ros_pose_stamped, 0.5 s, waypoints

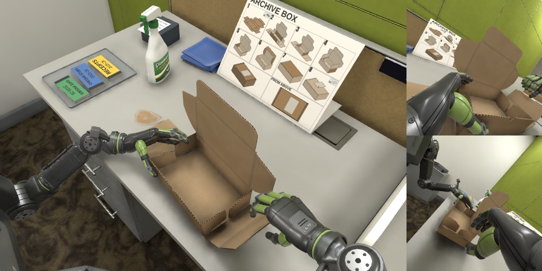R 553 -219 140, -2 46 -89, -4 89 46, 40, tips 15 19 124, 21 73 126, 4 75 126, -12 75 122, -28 75 109. L 499 90 68, 29 -92 -27, -93 -20 -31, 96, tips 15 13 121, 20 -110 121, 6 -113 121, -6 -115 118, -27 -105 102. Base. Camera 273 -398 781, 37 54 -76, 83 -56 1
right_pose: {position: {x: 0.5531, y: -0.2194, z: 0.1399}, orientation: {x: 0.021, y: -0.971, z: -0.236, w: 0.007}}
right_gripper: {position: 0.0402}
right_thumb: {thumb_x: 0.0149, thumb_y: 0.0189, thumb_z: 0.1245}
right_index: {index_x: 0.0208, index_y: 0.0731, index_z: 0.1256}
right_middle: {middle_x: 0.0040, middle_y: 0.0751, middle_z: 0.1256}
right_ring: {ring_x: -0.0123, ring_y: 0.0752, ring_z: 0.1216}
right_little: {little_x: -0.0279, little_y: 0.0747, little_z: 0.1095}
left_pose: {position: {x: 0.4994, y: 0.0899, z: 0.0678}, orientation: {x: 0.559, y: -0.569, z: 0.537, w: 0.274}}
left_gripper: {position: 0.0960}
left_thumb: {thumb_x: 0.0147, thumb_y: 0.0134, thumb_z: 0.1210}
left_index: {index_x: 0.0204, index_y: -0.1103, index_z: 0.1210}
left_middle: {middle_x: 0.0056, middle_y: -0.1128, middle_z: 0.1208}
left_ring: {ring_x: -0.0059, ring_y: -0.1148, ring_z: 0.1177}
left_little: {little_x: -0.0275, little_y: -0.1047, little_z: 0.1018}
base: {forward: 0.0000, left: 0.0000, turn_left: 0.000}

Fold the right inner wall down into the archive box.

right_pose: {position: {x: 0.5547, y: -0.2525, z: 0.1523}, orientation: {x: 0.020, y: -0.994, z: -0.103, w: 0.007}}
right_gripper: {position: 0.0209}
right_thumb: {thumb_x: 0.0149, thumb_y: 0.0270, thumb_z: 0.1245}
right_index: {index_x: 0.0208, index_y: 0.0605, index_z: 0.1257}
right_middle: {middle_x: 0.0040, middle_y: 0.0626, middle_z: 0.1257}
right_ring: {ring_x: -0.0122, ring_y: 0.0642, ring_z: 0.1216}
right_little: {little_x: -0.0275, little_y: 0.0637, little_z: 0.1096}
left_pose: {position: {x: 0.5008, y: 0.0872, z: 0.0600}, orientation: {x: 0.567, y: -0.562, z: 0.528, w: 0.290}}
left_thumb: {thumb_x: 0.0148, thumb_y: 0.0104, thumb_z: 0.1223}
left_index: {index_x: 0.0210, index_y: -0.1088, index_z: 0.1221}
left_middle: {middle_x: 0.0036, middle_y: -0.1102, middle_z: 0.1225}
left_ring: {ring_x: -0.0128, ring_y: -0.1070, ring_z: 0.1218}
left_little: {little_x: -0.0285, little_y: -0.1052, little_z: 0.1019}
base: {forward: 0.0000, left: 0.0000, turn_left: 0.001}
